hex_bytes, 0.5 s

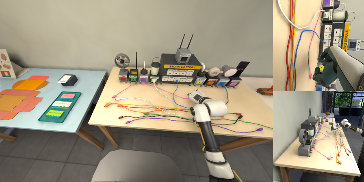R 414 514 389, 60 69 41, -55 -1 83, 9, tips 18 30 107, 18 64 108, 7 44 74, -10 40 66, -21 39 60. Base. Camera 582, 0 74 68, 100 1 0

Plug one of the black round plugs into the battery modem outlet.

7806218A58BC802890E7B800800800800800800800800800800800800800800800800800800
